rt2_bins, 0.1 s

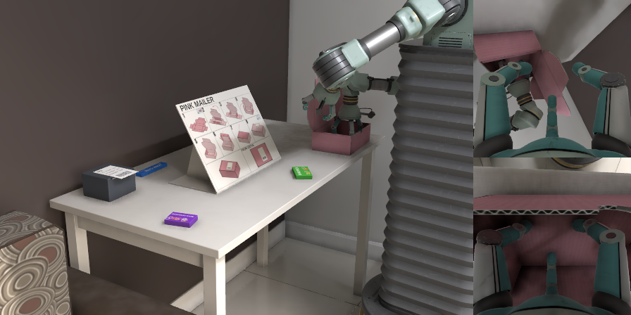R 453 -109 777, 1 0 -100, 39 92 0, 73, tips 0 -45 146, 40 21 146, -38 20 146. L 462 130 952, 59 -49 -64, 67 74 4, 74, tips 0 45 147, 39 -22 146, -39 -22 147. Base. Camera -510 1855 1373, 59 -75 -30, -79 -62 0

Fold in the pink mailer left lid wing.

0 128 128 128 128 128 128 123 128 128 128 128 128 128 128 128 128 128 128 128 128 128 128 123 128 128 128 128 128 128 128 128 128 128 128 128
